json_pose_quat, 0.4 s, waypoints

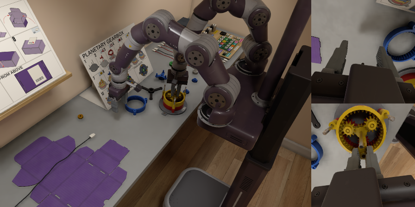R 321 3 105, -1 -1 -100, -87 -50 1, 16. L 483 227 94, 0 -1 -100, 7 -100 1, 60. Base. Camera -106 932 948, 37 -64 -67, -83 -55 7
{"right": {"position": [0.321, 0.003, 0.105], "rotation": [0.005, 0.865, -0.502, -0.002], "gripper": 0.016}, "left": {"position": [0.483, 0.227, 0.094], "rotation": [0.003, 0.999, 0.036, 0.002], "gripper": 0.060}, "base": [0.000, 0.000, 0.000]}

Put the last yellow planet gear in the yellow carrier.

{"right": {"position": [0.321, 0.003, 0.095], "rotation": [0.002, 0.865, -0.503, -0.001], "gripper": 0.009}}
